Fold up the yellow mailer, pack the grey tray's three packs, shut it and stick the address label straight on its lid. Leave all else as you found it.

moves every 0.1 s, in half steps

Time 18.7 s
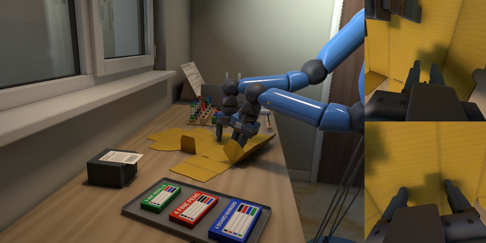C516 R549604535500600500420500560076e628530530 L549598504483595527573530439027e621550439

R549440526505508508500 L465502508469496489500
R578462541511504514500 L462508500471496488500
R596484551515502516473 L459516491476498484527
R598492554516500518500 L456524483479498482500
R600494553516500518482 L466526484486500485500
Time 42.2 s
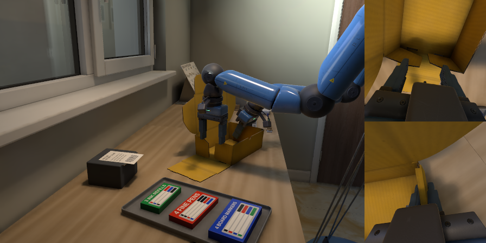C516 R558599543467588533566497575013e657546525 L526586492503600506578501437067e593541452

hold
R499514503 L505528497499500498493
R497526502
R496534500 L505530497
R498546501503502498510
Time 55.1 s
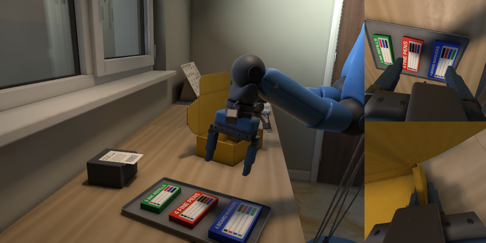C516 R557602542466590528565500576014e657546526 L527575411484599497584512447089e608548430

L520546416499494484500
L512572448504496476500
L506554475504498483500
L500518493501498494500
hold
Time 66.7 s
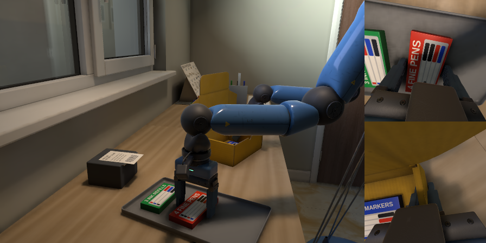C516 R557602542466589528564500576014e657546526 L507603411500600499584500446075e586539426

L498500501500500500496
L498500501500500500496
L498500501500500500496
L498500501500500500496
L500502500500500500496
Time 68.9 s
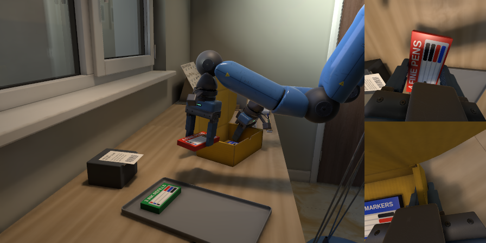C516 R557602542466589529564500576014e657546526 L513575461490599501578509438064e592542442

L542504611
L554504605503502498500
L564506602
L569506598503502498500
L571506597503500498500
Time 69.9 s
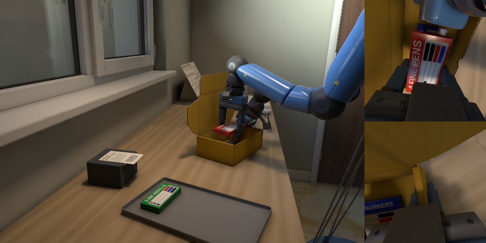C516 R557602542465589528565501576014e657546526 L545581510495600504577506437064e604544456

L498586501490500488500
L498582497
L499558498
L500532500501500502514
L498514501
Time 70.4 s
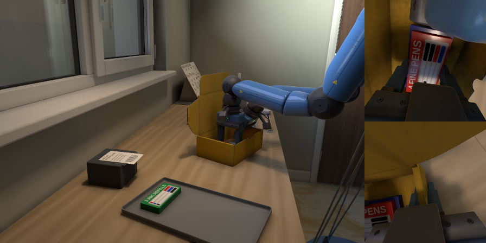C516 R557602542466589529564500576014e657546526 L545599510500600499578500437066e603544456

hold
hold
hold
hold
L498448501501500502500
L495400496505500504500
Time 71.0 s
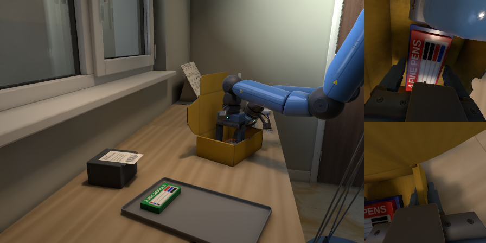C516 R557602542466589529564500576014e657546526 L545595510499600500578500437078e603544456

L482392478510500512497
L465412456513500518496
L446446430509500514500
L432478411
L428496404498500501497
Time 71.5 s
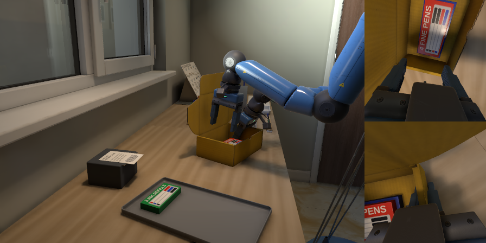C516 R557602542466589528564501576014e657546526 L534575495489599508577513438074e603545450

L426500405496500500494
L426500405493500497500
L428498404493500493500
L429498403494496494500
L429500403496494498500
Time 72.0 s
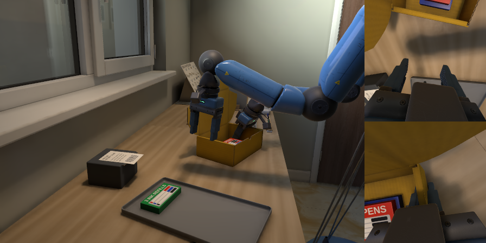C516 R557602542466589529564500576014e657546526 L514575469493600504578508438068e591542445

L433502401496490493500
L435502401495488489500
L434502402496486490500
L433502401498486497500
L435504401497486499500
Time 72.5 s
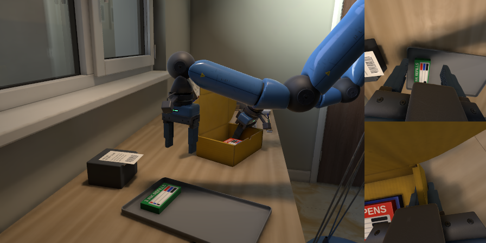C516 R557602542466589529564500576014e657546526 L496575441500600501585501447068e574533437

L439514406497486499500
L452546428497490499500
L468572454498492501500
L486554481
L495520496
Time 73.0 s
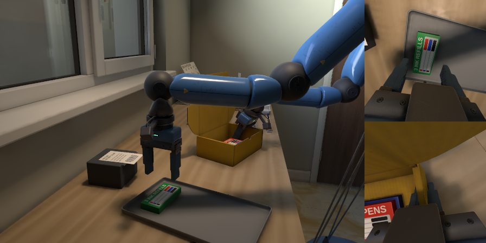C516 R557602542466589529564500576014e657546526 L486587424501600500589499454068e565525430

hold
hold
hold
hold
L498502504
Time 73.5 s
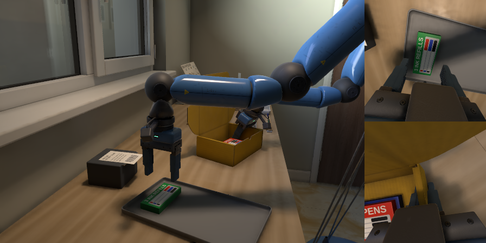C516 R557602542466589529564500576014e657546526 L486587424500600500589500454068e565525430

hold
hold
hold
L501538497
L501572494
L501572494
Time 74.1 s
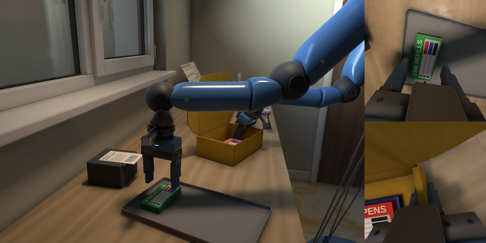C516 R557602542465589529564501576014e657546526 L486595424500600500589500454068e564524430

L499552498
L498532501
L499516503500500500500
L499508503
hold
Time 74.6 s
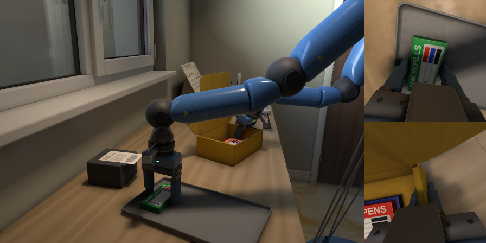C516 R557602542466589529564500576014e657546526 L486603424500600500589500454068e562522429

hold
L500500500500500500496
hold
hold
hold
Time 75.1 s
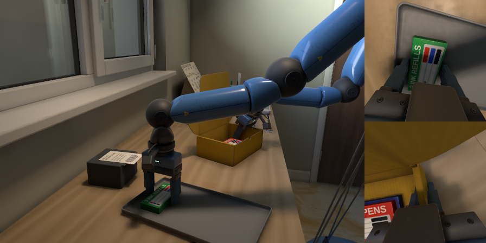C516 R557602542466589529564500576014e657546526 L486603424500600500589500454064e562522429

L498502501500500500496
hold
L498500501500500500496
hold
L500500500500500500496
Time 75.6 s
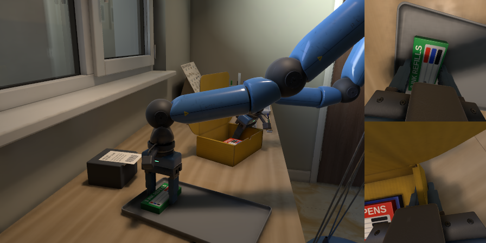C516 R557602542465589529564500576014e657546526 L486603424500600500589500454056e562522429

hold
L499502498500500500496
hold
L498502501
hold
hold
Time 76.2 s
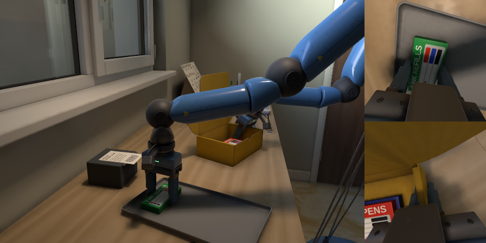C516 R557602542465589529564500576014e657546526 L486603423500600500589500454055e562522429

L498452501
L498402501
L503382508
L513390520501502497500
L529420550501508497500
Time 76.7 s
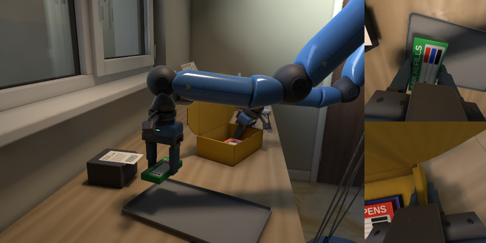C516 R557602542466589529564500576014e657546526 L487580425500600500589500454055e567527430

L547456579499512498500
L558480596499514498500
L561494601502514499500
L561500601503514505500
L563502600502514511500
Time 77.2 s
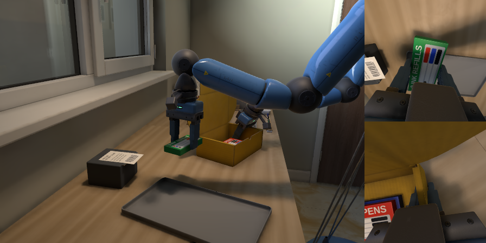C516 R557602542465589529564500576014e657546526 L502574450498600500582502443055e580536440

L563502600503512512500
L565502599505510511500
L565504596
L567506595504502500500
L567506595
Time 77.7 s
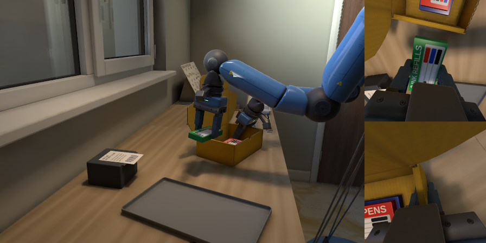C516 R557602542465589529564500576014e657546526 L521575477490599503577510437055e596543447

L567506595503502498500
L568506597503502498500
L570506596503500498500
L569506594503500498500
L564510587502500496500
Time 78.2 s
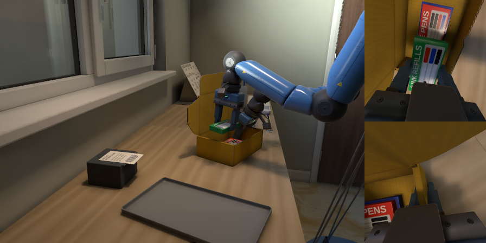C516 R557602542465589529564500576014e657546526 L540576503491599506577510437055e604545453

L539532554495500489500
L510556520489500483500
L497568502491500486500
L496566498
L499548498
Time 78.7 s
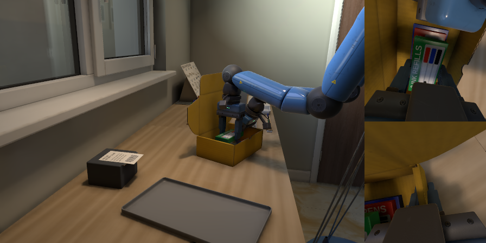C516 R557602542466589529564500576014e657546526 L545590510501600500577499437055e603544457

L500530500500500500513
hold
L498504501
hold
hold
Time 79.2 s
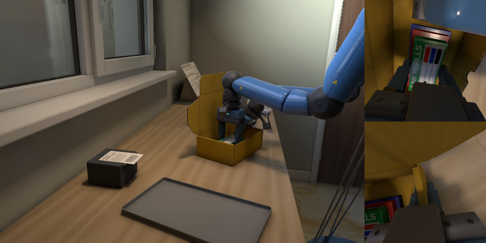C516 R557602542465589529564500576014e657546526 L545594510501600500578499437067e603544456

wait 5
L500500500
hold
hold
hold
L498500501
R499514503 L497500502 B498501500
R499514506 L496500505
B498501500
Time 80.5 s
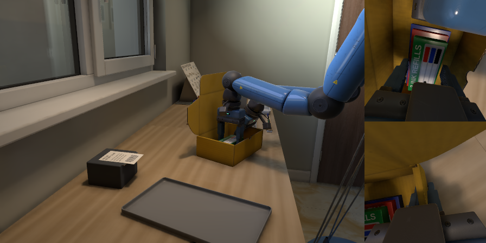C516 R557602542465589529564501576014e657546525 L545594510501600500577499437068e603544456

hold
L498502501
hold
hold
hold
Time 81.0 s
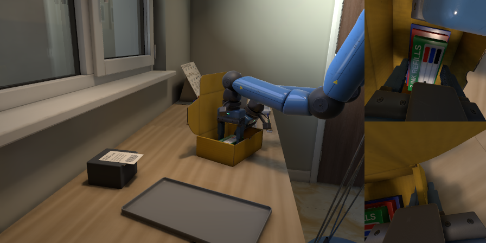C516 R557602542465589529564501576014e657546525 L545594510501600500577499437068e603544456

R502506499503500501500 L498452501502500503500
R505510497504500502500 L496404500507498507460
L487392487520492513460
R506512498 L475404468531484516460
R504512500505500504500 L455438443532472501500
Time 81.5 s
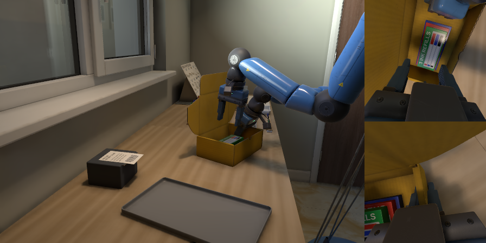C516 R558602542466589528565501576014e657546525 L541571505491598517582517445054e605545452

R503512498 L436472425530460481460
L428488415532456475460
R502512499 L428492415535454480468
L428492415539452487500
L428492423544454491500
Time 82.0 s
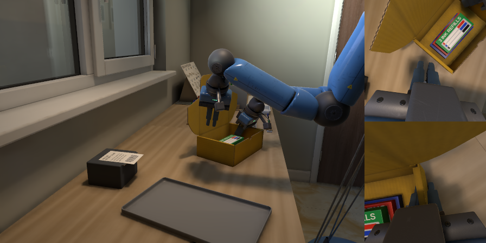C516 R558602542466589529564500576014e658546525 L522568482494588547599512490002e599545441

L416496461547466489500
L406498505548480486500
L408498541545496486500
L420500565537508488500
L456500565525508494500
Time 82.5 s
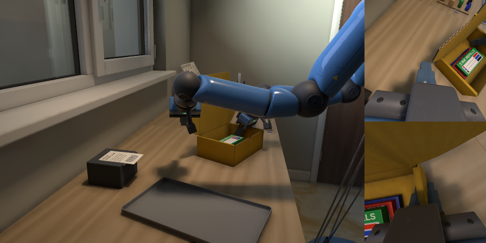C516 R558602542466589529564500577014e658546525 L499567488498563578600500502000e581537437

L496500554
L525500532
L537500510
L549502491500494500500
L563504479499488498500
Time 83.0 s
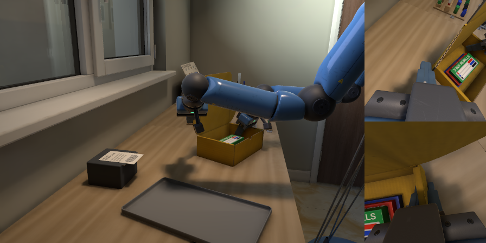C516 R558602542466589529565500576014e658546525 L507567491496561579600500506000e587540438

L571508486499484498500
L570510499500482500500
L563522522500482500500
L553534542499480498500
L534534561501480497500
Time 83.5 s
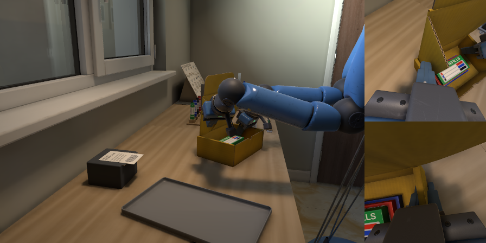C516 R558602542466589529565500576014e658546525 L524572495481562577597500524000e611548436

L518530574500482500500
L509524577500484500500
L502518574499486498500
L491512557500492500500
L484506534498496501500
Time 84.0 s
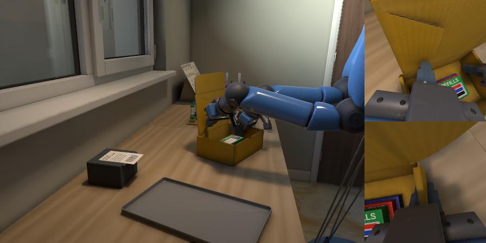C516 R558602542466589529565500576014e658546525 L524576513472561574593500536000e614549439

L523494473487494494500
L578480413474488488500
L586476403474486488500
L547486447
L510498486496498498500
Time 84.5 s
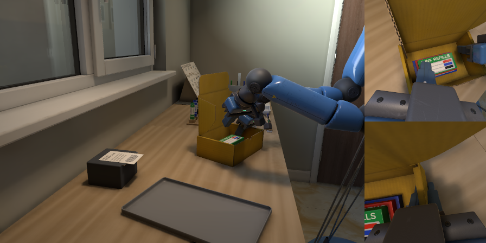C516 R558602542466589529565500576014e657546525 L538572498471574561590500543000e626550434

L497504499
hold
hold
hold
hold
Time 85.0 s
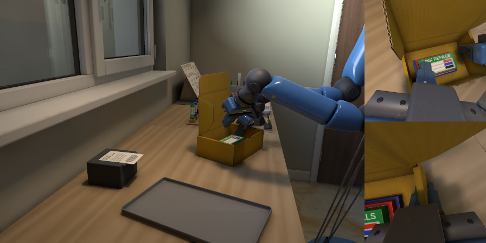C516 R558602542466589529565500576014e658546525 L538572498471574560590500544000e626550434

R500512500503500505510 L493502481479528504524
L489504460458554508540
L484506456455566507540
R500504500504500502500 L483512461460572504540
R503464501 L480522472473576498540
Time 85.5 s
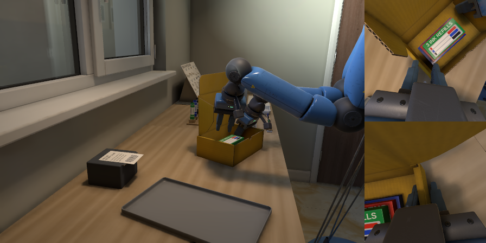C516 R558601542466589529565500576024e658546525 L534575488495590542599511489036e611548439

R500414500 L478532483487578491540
R500386500 L477540491499580487540
R506386501504494502476 L481542496506574487532
R526400512508472505500 L487534499505546490500
R552420526510448508500 L497526499499516491500
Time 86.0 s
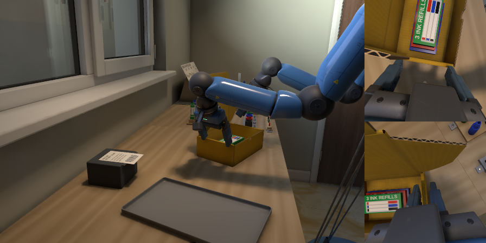C516 R562573543458587527553499585014e660547525 L529585487529589536576501436090e590541444

R570452536511432510500 L504520502
R577474539514422510500 L506520506
R550488549510424520500 L505518504498498501500
R504494563503432531500
R455498571495452536500
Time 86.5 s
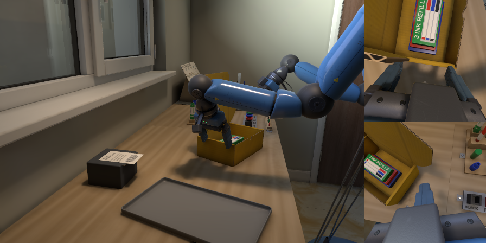C516 R574567555435576500495495600000e681550527 L530586487529589535576501436089e589540445

R419498570488472538500
R421498540488488526500
R443500500495496510500
R471502473
R495502463
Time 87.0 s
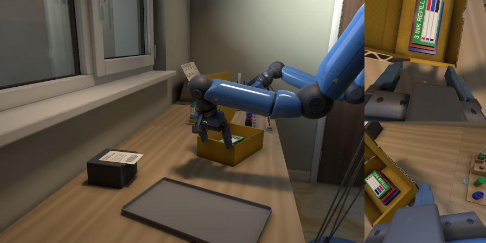C516 R558567561422562486482499598000e671548532 L530586487530589536576500436089e589540445

R516502454500506500500
R528502442500514500500
R527506434497518499500
R516510431497518499500
R496520437500518500500
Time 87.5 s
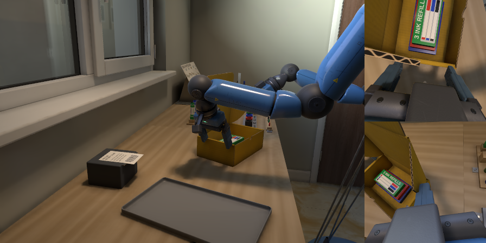C516 R565568546421562497496500600000e684550525 L530586487529589536576501436089e589540445

R471532443500520500500
R448534455499520498500
R430530468499518498500
R425524479500516500500
R427518485500514500500
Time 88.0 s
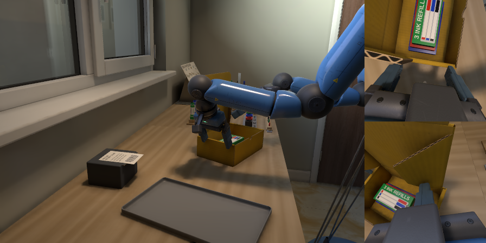C516 R549575535422561511514500599000e676549526 L530586487529589536576500436089e589540445

R440510498500510500500
R460506511499504498500
R529494479496508486500
R611478432492516469500
R610476435494514471500
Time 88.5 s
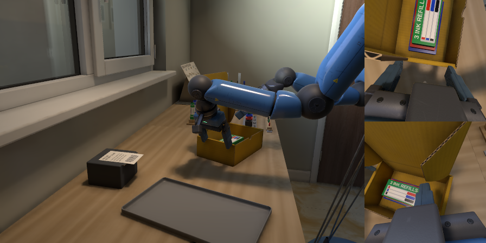C516 R558573527432572517524500597000e673549524 L530586487529589536577501436089e589540444

R551490472
R508502495
hold
hold
hold
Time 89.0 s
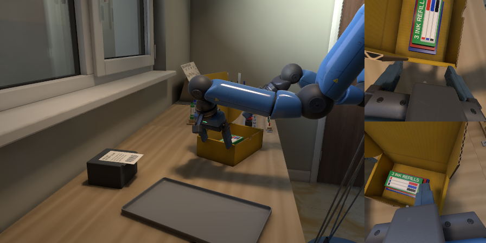C516 R561572525435574517525500597000e676549524 L530586487529589536577501436089e589540444

R498500501
R499500503
hold
hold
R491450494533482496517
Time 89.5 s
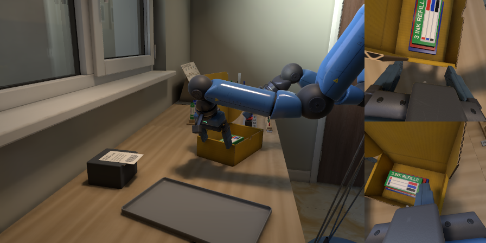C516 R561571526435574518524497597000e676549524 L530586487529589536577501436089e589540444

R484396486565464494535
R482376483574458494500
R480380487576458493540
R466386498574462489540
R449394509567468486540
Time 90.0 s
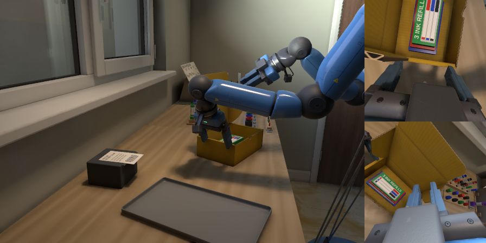C516 R555538523429558539486434574029e664547519 L530586487529589536577501436089e589540445

R429410523559476484539
R414422535552484481534
R406430543548488479500
R407440544544490479507
R408480553528492485500
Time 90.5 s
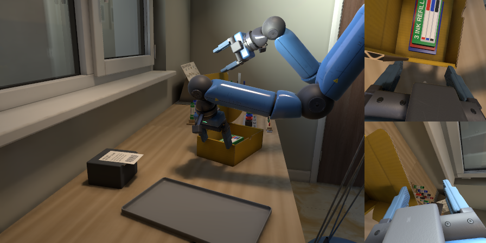C516 R534519531432550553466414537072e638536514 L530586487529589536577501436089e589540444

R419518556512496490500
R477528517
R538522467
R564516443503498505500
R564516443509500511500
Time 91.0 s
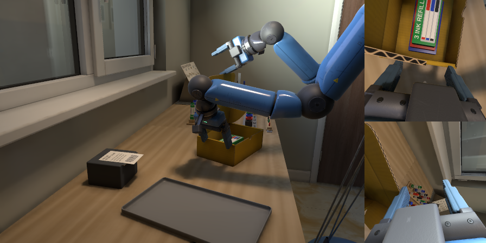C516 R535522530432546556464411529071e638536514 L530586487529589536577501436089e589540445

R563520446516500521500
R558522449523500528500
R535524469525500532500
R505526492524500530500
R478538514513498518500
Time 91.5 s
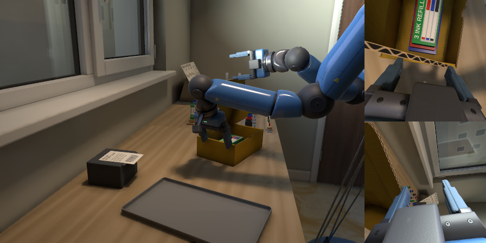C516 R545524521424514563489401509069e657545513 L530586487529589536577501436089e589540445

R462554529
R455560533499500498500
R458552531497500495500
R470542524478500473500
R482530516459502453500
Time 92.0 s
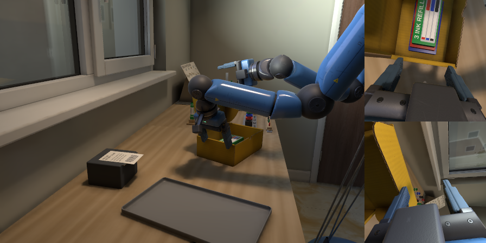C516 R537536528427530561476405519071e653544515 L530586487529589536577501436089e589540444

R490518506469500463500
hold
hold
hold
R493520504475500471500
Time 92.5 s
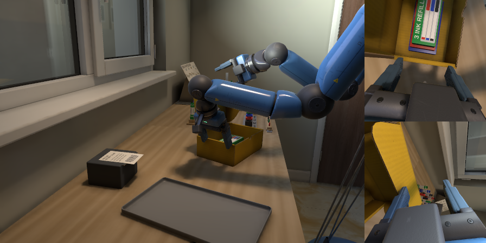C516 R536538528432548556463412530071e647541515 L530586487529589536577501436089e589540444

R492536505451502441500
R497544502443500432500
R504550495443500432495
R518550484449500438500
R531548474457502447482
